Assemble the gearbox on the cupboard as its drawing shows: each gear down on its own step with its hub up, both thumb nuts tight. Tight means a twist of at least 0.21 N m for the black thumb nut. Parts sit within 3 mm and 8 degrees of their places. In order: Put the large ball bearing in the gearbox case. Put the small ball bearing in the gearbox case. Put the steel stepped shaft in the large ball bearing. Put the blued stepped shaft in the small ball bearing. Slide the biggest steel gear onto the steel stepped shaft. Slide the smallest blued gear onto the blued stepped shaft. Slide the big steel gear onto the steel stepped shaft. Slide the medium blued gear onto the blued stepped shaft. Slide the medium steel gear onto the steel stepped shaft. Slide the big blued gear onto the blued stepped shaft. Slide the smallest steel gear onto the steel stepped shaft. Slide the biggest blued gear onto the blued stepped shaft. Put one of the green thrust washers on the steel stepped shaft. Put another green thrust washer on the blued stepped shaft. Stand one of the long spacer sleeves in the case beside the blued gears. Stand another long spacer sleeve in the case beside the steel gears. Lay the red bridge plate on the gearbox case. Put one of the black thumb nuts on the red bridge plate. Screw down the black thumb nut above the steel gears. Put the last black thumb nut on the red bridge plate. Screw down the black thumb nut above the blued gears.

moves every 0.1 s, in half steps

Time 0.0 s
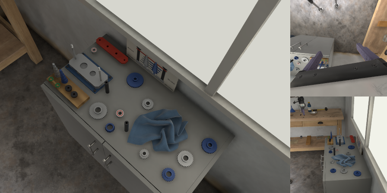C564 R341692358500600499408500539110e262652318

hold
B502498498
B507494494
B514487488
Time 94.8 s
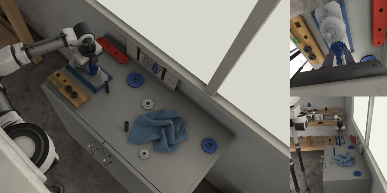C564 R459754406501600499573500568031e379696362

R500506500
hold
hold
R500502500500502500511
hold
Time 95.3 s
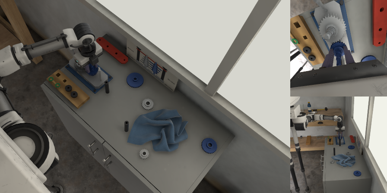C564 R459754406501600499574500568031e379696362

hold
hold
hold
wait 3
R500490500
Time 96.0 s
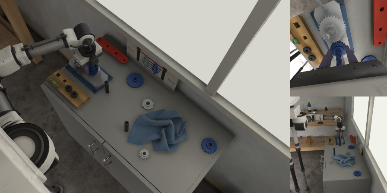C564 R459754406501600499574500568042e379696362

R500478500
R501462498
R505448497e503470505
R519430490e509462511
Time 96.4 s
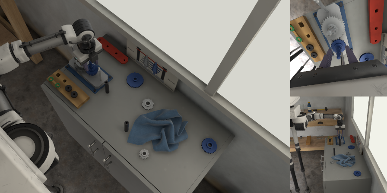C564 R459749406501600499574500568042e379692362

R534420482
R557428470500498500500
R574446460
R586470455500496500500e552472534
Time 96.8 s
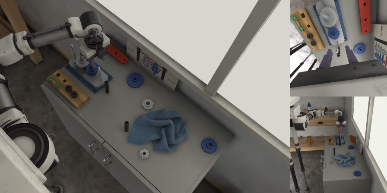C564 R470733400500600500573500568042e386686367

R591490452500494500500
R593506450
R593516450500496500500
R591520452e575504533
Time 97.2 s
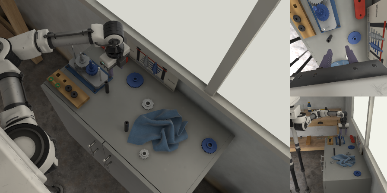C564 R489733389500600500571500571042e400684375

R591522452500496500500e577502530
R589528452500496500500e583506526
R587538454498494499500e581518522
R582548457
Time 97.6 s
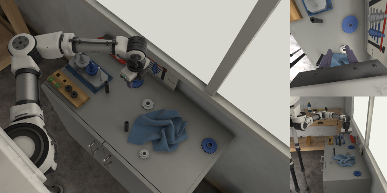C564 R507739379500600500568500573042e417685380

R575560459
R561570468e560532507
R546578477e546536502
R526570488e527534499
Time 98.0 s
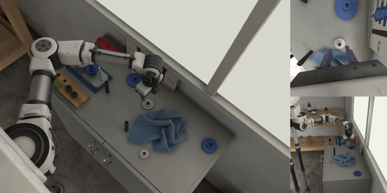C564 R520753372500600500568501574042e430692382

R511556493e510530498
R501540498501498498500e501518498
R500528500
R500514500
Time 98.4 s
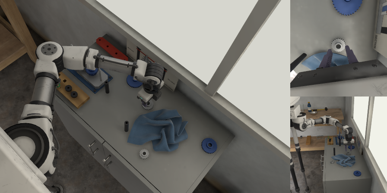C564 R522762371500600500567500574042e431697381

R500504500
R500500500
hold
hold
R500512500
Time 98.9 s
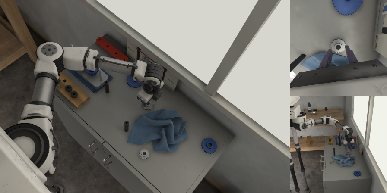C564 R522763371500600500567500574042e431697381

R499524502
R499532502
R497530500
R498518499
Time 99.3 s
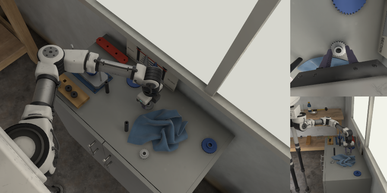C564 R521769371500600500567500574042e431700381

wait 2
R500500500500500500460
R500500500500500500460
R500500500500500500460
hold
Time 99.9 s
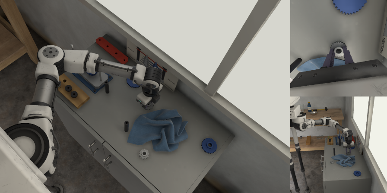C564 R521769371500600500567500574027e431701381

R500500500500500500472
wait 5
R500490500
R499476502
R490452505
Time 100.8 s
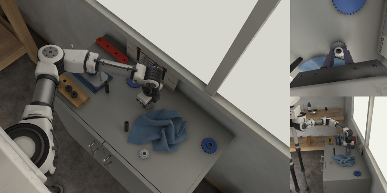C564 R521767371500600500567500574027e431700381

R478434513e479460503
R458424525
R442422534
R427428543
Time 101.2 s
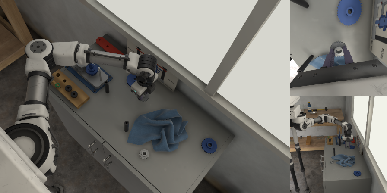C564 R514753376501600500567499574027e422692381

R418434546
R415442551e422466480
R412448551
R410452552
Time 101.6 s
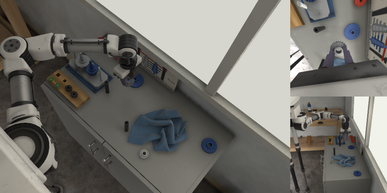C564 R499741385501600500567500574027e406686377

R410456552e431476470
R409456554500500503500
R410454552
R410456552
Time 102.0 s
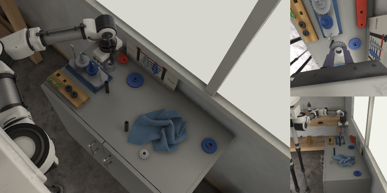C564 R478731398500600500567500574027e391682371

R409460554e449482467
R408466555e452484467
R408474555e456490468
R416496549e467500474
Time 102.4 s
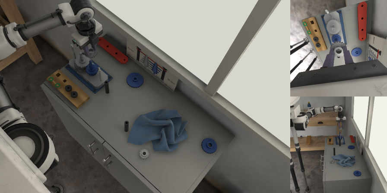C564 R459724410500600500567500574027e381679364

R427518543e470512477
R452536528e479522485
R477544515e491522492
R493538505e496516499
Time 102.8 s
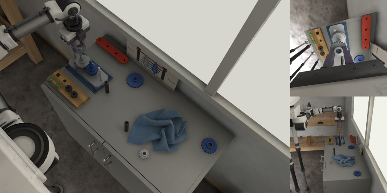C564 R448730416500600500567500574027e377682361

R499524502
R500510500
R500510497
hold
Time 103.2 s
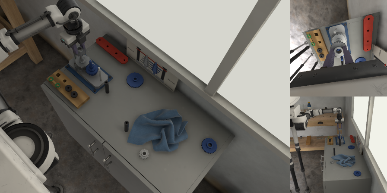C564 R448734416500600500567500574027e377684360

hold
hold
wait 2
R502508501
R502520501
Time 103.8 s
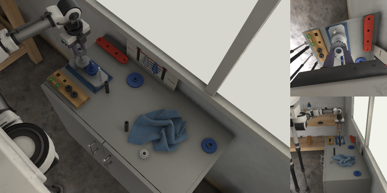C564 R448735416500600500567500574027e377685361

R502536501
R500544500501500498500
R500538500
R500526500
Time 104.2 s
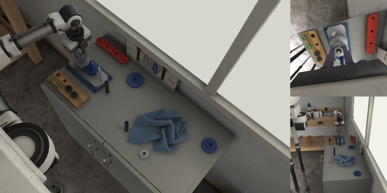C564 R448743416500600500567500574027e376690360

R499512502
hold
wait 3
R500500500
R500502500
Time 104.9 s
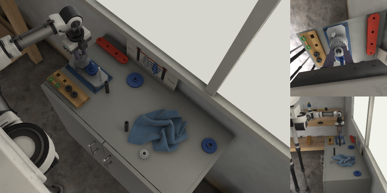C564 R448744416500600500567500574027e376691360

R500504500
R500508500
R500510500e500500500
R500510500e500500500
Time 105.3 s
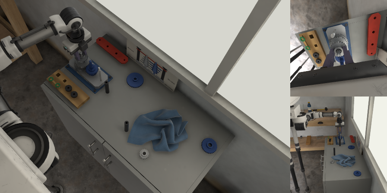C564 R448746416500600500567500574027e376691360

R500508500e500502500
R500508500e498504499
R500508500e498502499
R500508500
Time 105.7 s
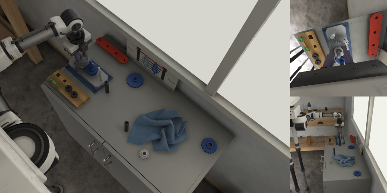C564 R448748416500600500567500574027e376692360

R500508500
R500510500
R500508500
hold
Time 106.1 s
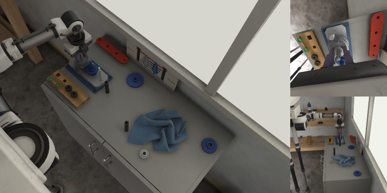C564 R448750416500600500567500574027e376693360

hold
R500502500500500500510
hold
hold
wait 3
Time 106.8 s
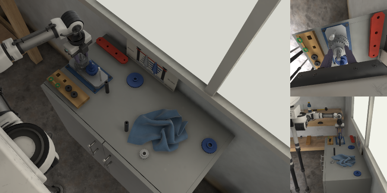C564 R448750416500600500567500574037e376693360

hold
hold
R500490500
R501478498
R504460495
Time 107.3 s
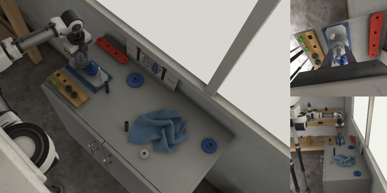C564 R448748416500600500567500574037e376692360

R512448492
R534440479e509466511
R556440466e518468518
R576456452
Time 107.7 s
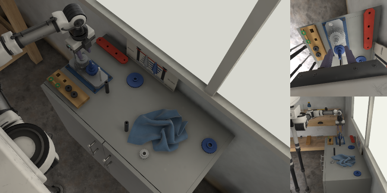C564 R454736412500600501567499574037e378686362

R585474447
R589492442
R590498441
R592506442
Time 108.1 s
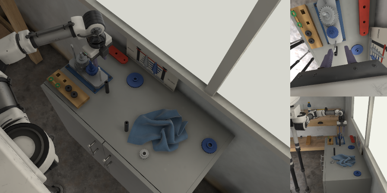C564 R470733401500600501567500574037e388686368

R592510442498500499503
R592512442
R590512441
R589512442
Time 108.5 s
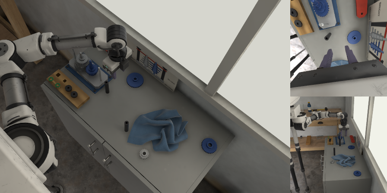C564 R491735387500600500567500574040e402688376

R592512442
R592512442
R590512441
R589512442
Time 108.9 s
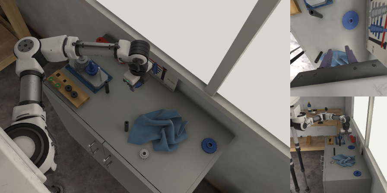C564 R510737375500600500567500574040e420690381

R591512443
R592512442
R590512441
R590512441e595456497
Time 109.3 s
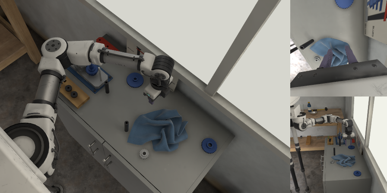C564 R529740362500600500567500574040e441691382

R590512441e596452490
R589508442e595482484
R590512441e599506477
R591510443e596504471
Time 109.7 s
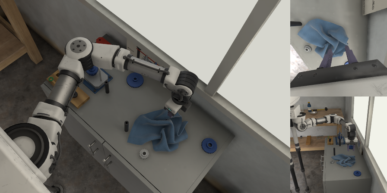C564 R545742351500600500567500574040e461686378

R590512441e597504464
R590514441e593506459
R589516442e593506453
R588522444e587510448
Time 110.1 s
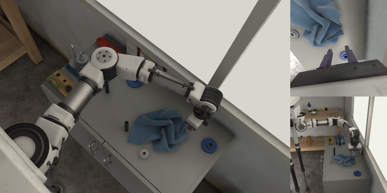C564 R564745338500600500567500574040e482687369

R587530445e584518443
R581542448498500499500e578522440
R570552455e564526444
R546554471e541524461
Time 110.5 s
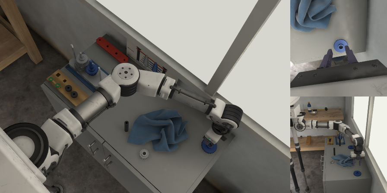C564 R581752327499600500567500574040e498691357

R523550485
R508540497
R503530500
hold
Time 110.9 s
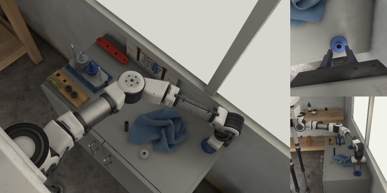C564 R586762324500600500567500574040e501695354

R500506500
hold
R500500500
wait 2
R500512500
R500524503
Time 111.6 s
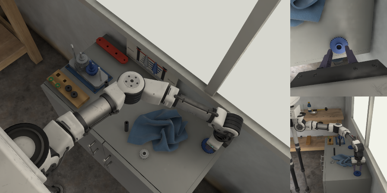C564 R586764324500600500567500574040e500696354

R500532503
R502528501
R500518500
hold
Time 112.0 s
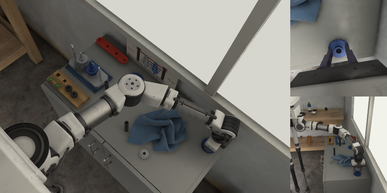C564 R586769324500600500567500574040e500699353

hold
R500500500500500500460
hold
hold
hold
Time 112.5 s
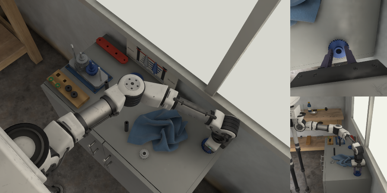C564 R586770324500600500567500574029e500700353

hold
hold
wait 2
R500490500
R497476503
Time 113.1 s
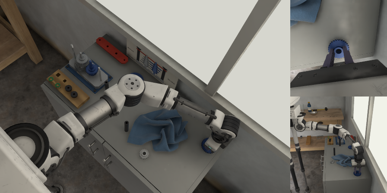C564 R586769324500600500567500574027e500699353

R487458510
R469448518e477468530
R446444533e450468549
R426448547e434474559
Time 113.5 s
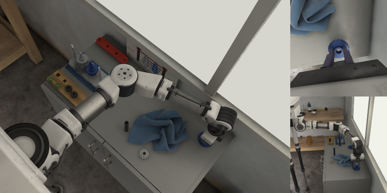C564 R578758329501600500567500574027e495694359

R415456553e421478561
R412464556e414480558
R409468557e410482552
R409472557e404486547
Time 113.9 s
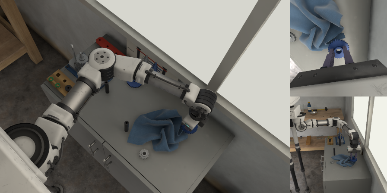C564 R560751341501600500567500574027e477690372

R408474558e405486540
R408474558
R406478557
R408476558e400488522
